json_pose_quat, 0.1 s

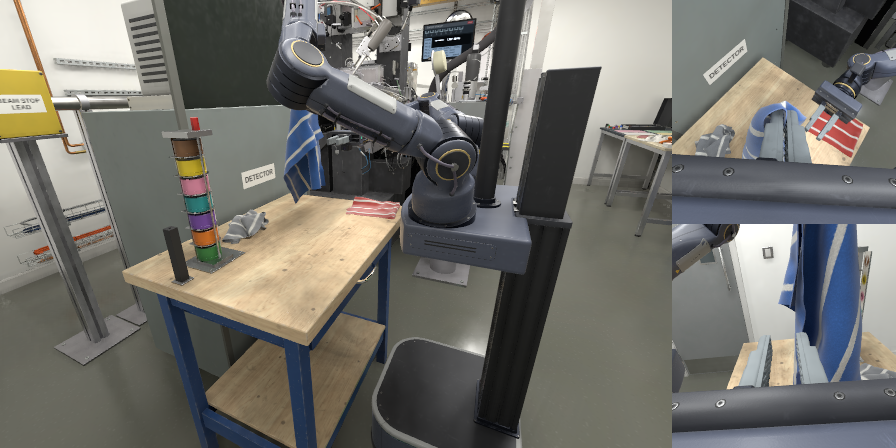R 457 -63 1117, 3 100 -3, 100 -3 0, 24. L 495 36 1340, 40 -62 -67, -84 -54 0, 2. Base. Camera -31 907 1247, 42 -83 -37, -90 -44 -3
{"right": {"position": [0.457, -0.063, 1.117], "rotation": [0.484, -0.515, -0.501, -0.499], "gripper": 0.024}, "left": {"position": [0.495, 0.036, 1.340], "rotation": [0.196, 0.803, -0.435, 0.356], "gripper": 0.002}, "base": [0.000, 0.000, 0.000]}

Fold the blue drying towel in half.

{"right": {"position": [0.456, -0.081, 1.092], "rotation": [0.476, -0.521, -0.513, -0.488], "gripper": 0.027}, "left": {"position": [0.495, 0.035, 1.340], "rotation": [0.196, 0.803, -0.436, 0.356], "gripper": 0.000}}
